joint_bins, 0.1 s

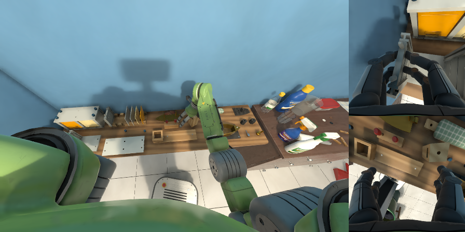R joints -20 -12 84 35 140 130 -153, 499 -16 1026, 2 12 -99, 61 -79 -9, 126, tips 18 -74 147, 18 74 147, -18 74 147, -18 -74 147. L joints 86 36 10 43 52 -71 35, 246 854 940, 50 43 -75, 42 -88 -23, 0, tips 18 0 143, 18 -16 147, -18 -17 147, -18 -3 139. Torso joints 819. Base. Camera 102 15 1653, 54 9 -84, 17 -99 0

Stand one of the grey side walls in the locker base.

128 128 128 128 128 128 128 255 128 128 128 128 128 128 128 128 128 128 128 128 129 134 124 121 132 129 125 0 128 128 128 128 128 128 128 128 128 128 128 128 128 128 128 128
